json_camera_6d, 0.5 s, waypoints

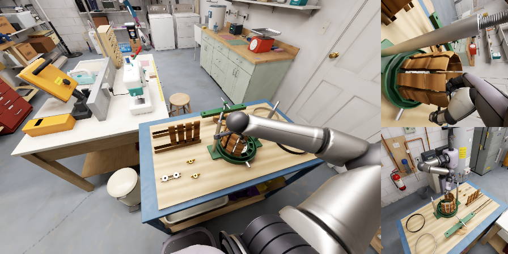R 235 50 575, 43 72 54, 24 -67 70, 37, tips 8 7 104, 17 56 105, 3 57 105, -8 34 56. Base. Head -16 47. Camera 1499, 0 -68 -73
{"arm": {"position": [0.235, 0.050, 0.575], "rotation": [-0.870, 0.171, 0.462, 0.243, -0.668, 0.704], "gripper": 0.037, "thumb": [0.008, 0.007, 0.104], "index": [0.017, 0.056, 0.105], "middle": [0.003, 0.057, 0.105], "ring": [-0.008, 0.034, 0.056]}, "base": [0.000, 0.000, 0.000], "head": [-0.276, 0.824]}

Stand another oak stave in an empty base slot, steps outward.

{"arm": {"position": [0.235, 0.018, 0.540], "rotation": [-0.870, 0.171, 0.463, 0.243, -0.668, 0.704], "gripper": 0.037, "thumb": [0.008, 0.007, 0.104], "index": [0.017, 0.056, 0.105], "middle": [0.003, 0.057, 0.105], "ring": [-0.008, 0.035, 0.055]}, "base": [0.000, 0.000, 0.000], "head": [-0.276, 0.824]}
